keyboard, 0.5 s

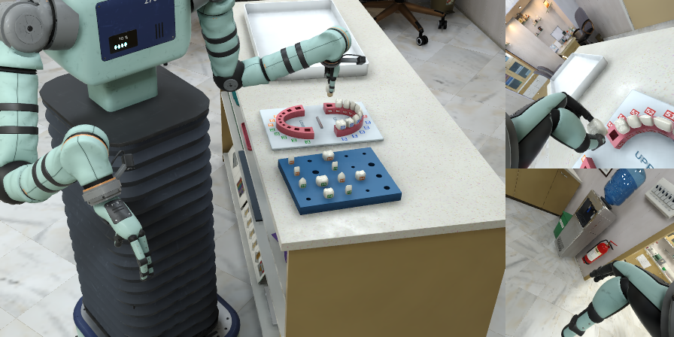R -214 793 879, 0 100 0, 63 1 -77, 81, tips 13 -10 103, 18 89 104, 3 90 105. L 219 902 1726, 1 100 0, 2 0 -100, 14, tips 13 -20 104, 13 -56 106, 5 -37 55. Base. Camera 999, 0 57 82, 100 0 0

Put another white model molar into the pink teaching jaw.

L> f14 w1 x14
